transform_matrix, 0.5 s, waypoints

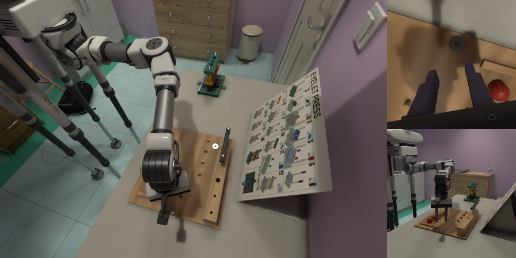R 723 -358 63, 0 0 -100, -87 -49 0, 36. Base. Camera 852 -489 639, -19 56 -81, 97 26 -5
matrix: 0.487 -0.873 -0.002 0.723 -0.873 -0.487 0.001 -0.358 -0.002 0.002 -1.000 0.063; gripper: 0.036
base: 0.000 0.000 0.000

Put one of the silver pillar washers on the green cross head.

matrix: 0.487 -0.874 0.000 0.723 -0.874 -0.487 -0.001 -0.386 0.001 0.001 -1.000 0.045
